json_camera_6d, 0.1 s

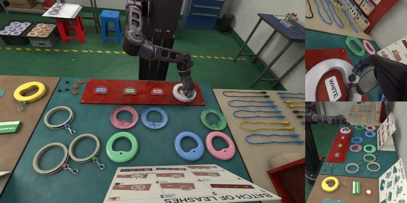R 196 -47 837, -12 64 76, 54 69 -48, 28, tips 13 19 104, 20 60 105, 6 60 106, -8 34 54, -18 34 48. Base. Camera 648, 10 -63 -77
{"arm": {"position": [0.196, -0.047, 0.837], "rotation": [0.831, -0.354, 0.430, 0.543, 0.686, -0.484], "gripper": 0.028, "thumb": [0.013, 0.019, 0.104], "index": [0.020, 0.060, 0.105], "middle": [0.006, 0.060, 0.106], "ring": [-0.008, 0.034, 0.054], "little": [-0.018, 0.034, 0.048]}, "base": [0.000, 0.000, 0.000]}

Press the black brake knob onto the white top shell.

{"arm": {"position": [0.197, -0.050, 0.833], "rotation": [0.831, -0.354, 0.430, 0.543, 0.686, -0.484], "gripper": 0.028, "thumb": [0.013, 0.019, 0.104], "index": [0.020, 0.060, 0.105], "middle": [0.006, 0.060, 0.106], "ring": [-0.008, 0.034, 0.055], "little": [-0.018, 0.034, 0.049]}, "base": [0.000, 0.000, 0.000]}
